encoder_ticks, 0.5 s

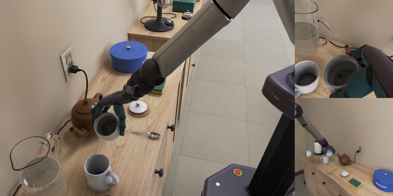R joints 21 48 -6 91 -23 -1 59, 646 -247 165, 28 19 -94, 61 -79 2, 82, tips 16 -1 125, 21 99 126, 4 94 126, -12 93 122, -27 93 108. Torso joints 766. Camera 821 297 750, -39 -66 -64, -86 50 0
2282,2593,1981,3083,1786,2034,2718,82,16,-1,125,21,99,126,4,94,126,-12,93,122,-27,93,108,766

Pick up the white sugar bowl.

2174,2638,1909,2968,1724,2206,2659,67,16,29,124,21,89,128,4,84,125,-12,93,122,-28,95,107,766
